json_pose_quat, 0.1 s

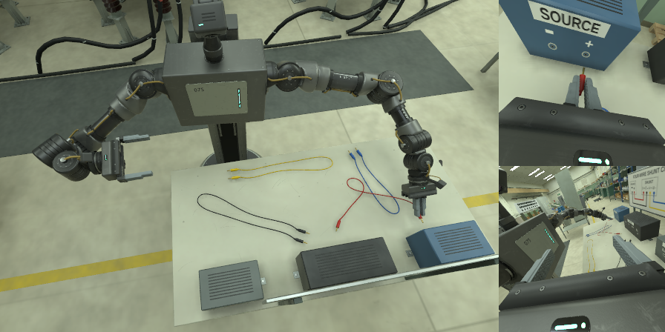R 393 -216 1178, -15 99 -7, 98 13 -16, 110. L 542 754 859, 78 8 -62, 10 -100 0, 11. Base. Camera 819 74 1828, -49 2 -87, 7 100 -1
{"right": {"position": [0.393, -0.216, 1.178], "rotation": [0.550, -0.520, -0.514, -0.403], "gripper": 0.110}, "left": {"position": [0.542, 0.754, 0.859], "rotation": [0.021, -0.899, -0.044, -0.435], "gripper": 0.011}, "base": [0.000, 0.000, 0.000]}

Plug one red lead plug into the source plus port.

{"left": {"position": [0.561, 0.756, 0.860], "rotation": [0.023, -0.901, -0.048, -0.431], "gripper": 0.000}}
